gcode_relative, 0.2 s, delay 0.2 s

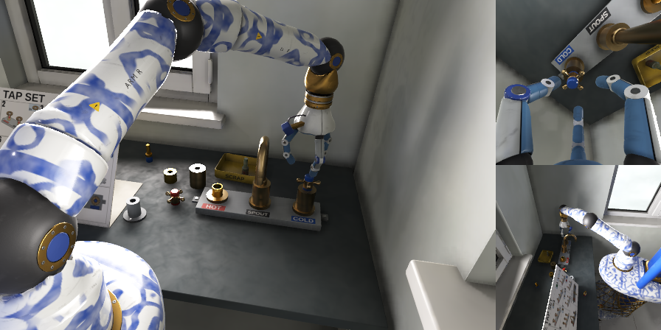R 624 -176 158, 2 -1 -100, 83 55 1, 61, tips 0 -39 146, 34 19 146, -33 19 146. Base. Camera -78 -299 564, 79 32 -52, 40 -91 6

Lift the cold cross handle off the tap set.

G91 G1 X-0.6 Y-0.8 Z-1.2 A-0.3 B0.2 C-0.4 S61.5
